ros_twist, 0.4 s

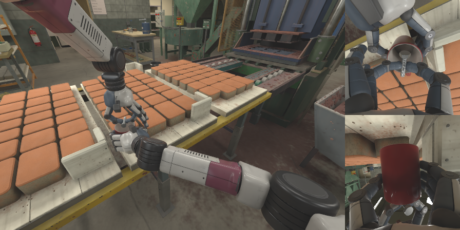R 572 347 895, 52 77 -37, -83 56 0, 71, tips 0 -47 145, 23 40 147, 0 42 147, -23 41 147. L 579 347 944, 1 -2 -100, -49 87 -2, 5, tips 0 14 128, 23 -78 145, 0 -8 130, -23 -80 145. Camera 226 30 1283, 78 28 -57, 33 -94 0

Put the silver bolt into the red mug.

right_twist: {linear: {x: 0.000, y: 0.000, z: 0.000}, angular: {x: 0.00, y: 0.00, z: 0.00}}
right_gripper: {position: 0.056}
right_thumb: {thumb_x: 0.000, thumb_y: 0.000, thumb_z: 0.000}
right_index: {index_x: 0.000, index_y: 0.000, index_z: 0.000}
right_middle: {middle_x: 0.000, middle_y: 0.000, middle_z: 0.000}
right_ring: {ring_x: 0.000, ring_y: 0.000, ring_z: 0.000}
left_twist: {linear: {x: -0.006, y: 0.007, z: -0.013}, angular: {x: 0.00, y: 0.00, z: 0.00}}
left_gripper: {position: 0.000}
left_thumb: {thumb_x: 0.000, thumb_y: 0.000, thumb_z: 0.000}
left_index: {index_x: 0.000, index_y: 0.000, index_z: 0.000}
left_middle: {middle_x: 0.000, middle_y: 0.000, middle_z: 0.000}
left_ring: {ring_x: 0.000, ring_y: 0.000, ring_z: 0.000}
